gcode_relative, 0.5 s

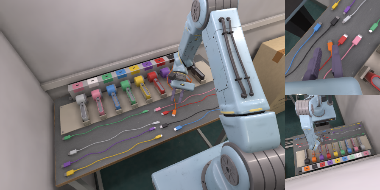R 439 -11 70, -60 54 -59, 67 74 1, 24. Base. Camera 18 260 640, 65 -19 -73, -36 -93 -8

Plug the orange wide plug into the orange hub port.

G91 G1 X-0.9 Y1.1 Z-18.0 A0.6 B0.6 C-0.4 S23.8
